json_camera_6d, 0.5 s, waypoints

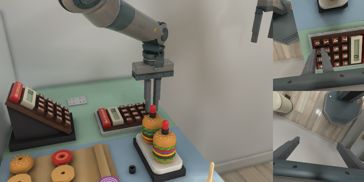R 574 -243 1117, 1 90 43, -81 25 -52, 128. L 53 58 858, 0 90 43, -95 13 -27, 17. Base. Camera 460, 0 -90 -43
{"right": {"position": [0.574, -0.243, 1.117], "rotation": [0.581, 0.344, -0.738, -0.814, 0.252, -0.523], "gripper": 0.128}, "left": {"position": [0.053, 0.058, 0.858], "rotation": [0.302, 0.407, -0.862, -0.953, 0.128, -0.273], "gripper": 0.017}, "base": [0.000, 0.000, 0.000]}

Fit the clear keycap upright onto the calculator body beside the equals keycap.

{"right": {"position": [0.574, -0.243, 1.117], "rotation": [0.581, 0.345, -0.737, -0.814, 0.251, -0.524], "gripper": 0.128}, "left": {"position": [0.054, 0.064, 0.862], "rotation": [0.302, 0.408, -0.862, -0.953, 0.128, -0.274], "gripper": 0.000}, "base": [0.000, 0.000, 0.000]}
